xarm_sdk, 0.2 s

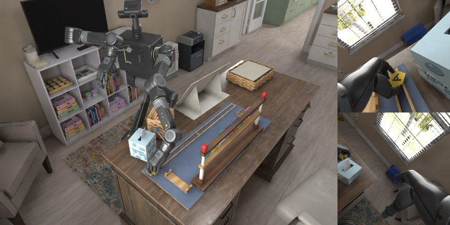R 430 76 1148, 0 0 -100, 100 0 0, 96, tips 15 -12 123, 21 106 124, 4 106 125, -13 107 122, -28 104 102. L 615 426 807, -4 -13 -99, -95 31 -1, 26, tips 15 -19 124, 15 -77 126, 6 -43 74, -10 -40 65, -22 -39 59. Base. Camera 1325 866 1838, -70 -35 -62, -43 90 -1
right.set_servo_cartesian([430.0, 76.3, 1148.1, -179.7, 0.3, 90.1])
right.set_gripper_position(850)
right.move_thumb(14.9, -12.0, 123.1)
right.move_index(21.1, 105.7, 124.2)
right.move_middle(3.9, 106.3, 125.3)
right.move_ring(-12.6, 106.7, 121.6)
right.move_little(-28.2, 104.4, 102.2)
left.set_servo_cartesian([615.0, 426.2, 807.2, -179.6, -7.9, -108.0])
left.set_gripper_position(230)
left.move_thumb(15.0, -19.4, 124.3)
left.move_index(15.1, -77.4, 125.5)
left.move_middle(5.9, -43.4, 73.8)
left.move_ring(-9.8, -40.0, 65.5)
left.move_little(-21.5, -39.3, 59.0)
base.move(0.0, 0.0, 0.0)

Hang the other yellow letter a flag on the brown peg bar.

right.set_servo_cartesian([430.2, 76.3, 1148.1, -179.8, 0.3, 90.1])
left.set_servo_cartesian([614.5, 426.1, 806.1, -179.8, -7.9, -108.0])
left.set_gripper_position(89)
left.move_thumb(16.0, -29.1, 122.4)
left.move_index(16.7, -65.8, 123.6)
left.move_middle(5.9, -43.4, 71.2)
left.move_ring(-9.8, -40.0, 62.7)
left.move_little(-20.5, -39.3, 56.1)
base.move(0.1, 0.0, 0.0)
